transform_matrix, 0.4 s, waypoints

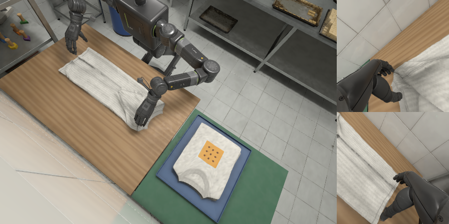R 409 -176 106, 0 0 -100, 96 27 0, 96, tips 15 -12 123, 21 106 124, 4 106 125, -13 106 122, -27 101 104. L 487 414 68, 3 1 -100, -100 -6 -3, 65, tips 15 -7 125, 21 -87 125, 4 -87 125, -12 -88 121, -27 -90 109. Base. Camera 744 679 945, -39 -18 -91, -63 77 11
right matrix: -0.272 0.962 0.001 0.409 0.962 0.272 0.000 -0.176 -0.001 0.001 -1.000 0.106; gripper: 0.096; thumb: 0.015 -0.012 0.123; index: 0.021 0.106 0.124; middle: 0.004 0.106 0.125; ring: -0.013 0.106 0.122; little: -0.027 0.101 0.104
left matrix: 0.064 -0.998 0.031 0.487 -0.998 -0.063 0.007 0.414 -0.005 -0.031 -1.000 0.068; gripper: 0.065; thumb: 0.015 -0.007 0.125; index: 0.021 -0.087 0.125; middle: 0.004 -0.087 0.125; ring: -0.012 -0.088 0.121; little: -0.027 -0.090 0.109
base: 0.000 0.000 0.000

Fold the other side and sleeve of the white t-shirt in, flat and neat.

right matrix: -0.272 0.962 0.001 0.409 0.962 0.272 0.000 -0.176 0.000 0.001 -1.000 0.106; index: 0.021 0.105 0.124; ring: -0.013 0.107 0.122; little: -0.028 0.104 0.102
left matrix: 0.064 -0.997 0.033 0.486 -0.998 -0.063 0.008 0.424 -0.005 -0.033 -0.999 0.038; ring: -0.012 -0.088 0.122; little: -0.027 -0.090 0.110
